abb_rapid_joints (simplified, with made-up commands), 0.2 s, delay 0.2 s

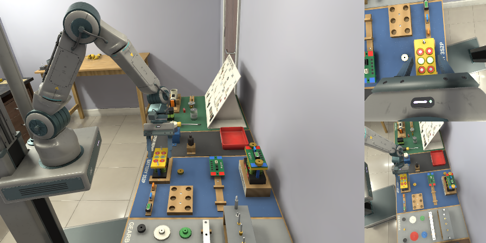R joints 18 29 24 125 -54 54 150, 440 -90 76, -11 -50 -86, -98 21 0, 65. Torso joints 489. Base. Camera 439 -854 623, 11 87 -48, 99 -16 -6
MoveAbsJ [17.8,29.0,24.4,125.0,-53.8,53.7,149.7], v10, fine, tool0;
g_MoveTo 64.6;
Set_torso [489.1];
Set_base [0.0,0.0,0.0];

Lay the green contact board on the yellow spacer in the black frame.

MoveAbsJ [21.5,28.6,25.8,119.1,-48.1,54.0,140.0], v150, fine, tool0;
Set_base [-0.1,0.0,0.0];
